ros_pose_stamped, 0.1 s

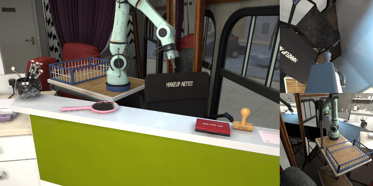R 690 -80 1180, 35 0 -94, 33 -94 12, 40. Camera 1208 -1145 1439, -54 77 -33, 81 58 2
pose: {position: {x: 0.6901, y: -0.0804, z: 1.1796}, orientation: {x: 0.969, y: 0.175, z: 0.173, w: 0.030}}
gripper: {position: 0.0400}

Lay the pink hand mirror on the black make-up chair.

pose: {position: {x: 0.6936, y: -0.1345, z: 1.1776}, orientation: {x: 0.967, y: 0.180, z: 0.169, w: 0.062}}
